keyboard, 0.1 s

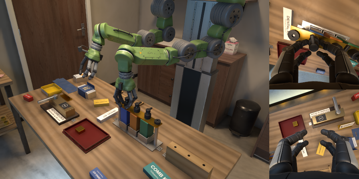R -257 435 978, -37 88 -29, -52 6 85, 37, tips 18 -26 146, 18 26 146, -18 26 146, -18 -26 146. L -32 519 822, 0 100 1, 88 0 -47, 27, tips 19 21 148, 18 -22 148, -18 -15 146, -18 15 146. Base. Camera 1496, 1 47 88, 100 -3 0

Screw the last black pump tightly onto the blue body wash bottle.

L> x17 thumb 0 -8 -4 index 0 11 -7 middle 0 11 -6 ring 0 -11 -6
